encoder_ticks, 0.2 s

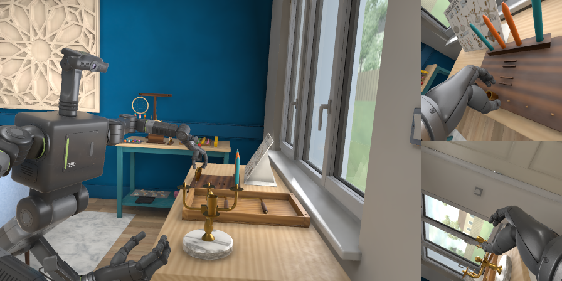R joints 64 59 -87 75 -129 -57 -51, 582 -278 169, 11 90 41, 99 -15 5, 50, tips 15 14 125, 24 79 125, 6 79 125, -10 40 66, -21 39 59. L joints 94 118 -92 102 63 -58 52, 270 705 107, 0 0 -100, -53 -85 0, 41, tips 15 -18 124, 24 -75 125, 7 -75 125, -10 -40 66, -21 -39 60. Torso joints 194. Base. Camera 939 -850 499, -36 92 -14, 93 37 5
2779,2721,1057,2898,585,1404,1464,50,15,14,125,24,79,125,6,79,125,-10,40,66,-21,39,59,3116,3387,1000,3206,2760,1392,2635,41,15,-18,124,24,-75,125,7,-75,125,-10,-40,66,-21,-39,60,194,0,0,2048

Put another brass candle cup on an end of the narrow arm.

2779,2721,1057,2898,585,1404,1464,50,15,14,125,24,79,125,6,79,125,-10,41,65,-21,39,59,3111,3390,976,3154,2764,1431,2630,41,15,-19,124,24,-74,125,7,-75,125,-10,-40,66,-21,-39,60,194,0,0,2048
